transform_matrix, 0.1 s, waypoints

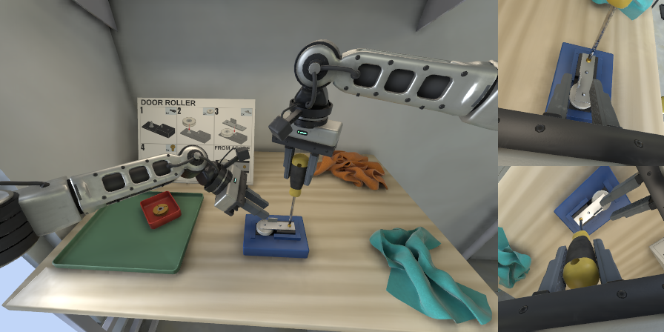R 441 -170 217, 0 0 -100, 63 77 1, 33. L 469 -106 99, -17 -75 -64, -98 22 0, 25. Base. Head -9 34. Camera 127 -14 470, 81 -13 -57, -16 -99 0
right matrix: -0.774 0.634 0.003 0.441 0.634 0.774 0.004 -0.170 0.000 0.005 -1.000 0.217; gripper: 0.033
left matrix: -0.136 -0.977 -0.167 0.469 -0.627 0.215 -0.749 -0.106 0.767 0.002 -0.641 0.099; gripper: 0.025
base: 0.000 0.000 0.000
head: -0.164 0.601

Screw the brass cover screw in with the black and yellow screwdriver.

right matrix: -0.977 0.213 0.001 0.441 0.213 0.977 0.005 -0.171 0.000 0.005 -1.000 0.217; gripper: 0.023
left matrix: -0.136 -0.978 -0.160 0.469 -0.629 0.210 -0.748 -0.106 0.765 -0.001 -0.644 0.099
head: -0.161 0.601
